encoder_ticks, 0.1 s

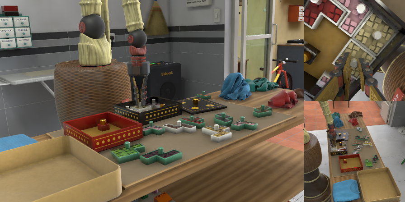R joints 16 2 47 120 0 11 58, 342 -87 68, -1 0 -100, -96 -28 1, 13. Torso joints 273. Base. Camera 1042 -1245 398, -47 85 -24, 88 47 -4
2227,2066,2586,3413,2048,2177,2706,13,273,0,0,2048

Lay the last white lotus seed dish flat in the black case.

2226,2071,2591,3410,2048,2170,2707,0,273,0,0,2048
